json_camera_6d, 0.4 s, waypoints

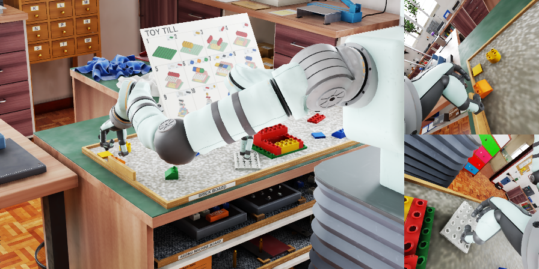R 113 58 1735, -1 93 38, -1 38 -93, 13, tips 14 21 91, 14 58 91, 6 37 62. L -223 49 1704, -1 93 37, 75 25 -61, 24, tips 13 -14 91, 13 -65 92, 5 -36 62. Camera 723, 1 -93 -37
{"right": {"position": [0.113, 0.058, 1.735], "rotation": [1.000, 0.014, -0.009, -0.014, 0.376, -0.927], "gripper": 0.013, "thumb": [0.014, 0.021, 0.091], "index": [0.014, 0.058, 0.091], "middle": [0.006, 0.037, 0.062]}, "left": {"position": [-0.223, 0.049, 1.704], "rotation": [0.660, -0.271, 0.701, 0.752, 0.250, -0.610], "gripper": 0.024, "thumb": [0.013, -0.014, 0.091], "index": [0.013, -0.065, 0.092], "middle": [0.005, -0.036, 0.062]}}

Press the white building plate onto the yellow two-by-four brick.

{"right": {"position": [0.113, 0.065, 1.736], "rotation": [1.000, 0.013, -0.010, -0.014, 0.376, -0.927], "gripper": 0.013, "thumb": [0.014, 0.021, 0.091], "index": [0.014, 0.058, 0.091], "middle": [0.005, 0.037, 0.062]}, "left": {"position": [-0.223, 0.049, 1.704], "rotation": [0.660, -0.271, 0.701, 0.752, 0.250, -0.610], "gripper": 0.024, "thumb": [0.014, -0.013, 0.091], "index": [0.013, -0.064, 0.092], "middle": [0.005, -0.036, 0.062]}}
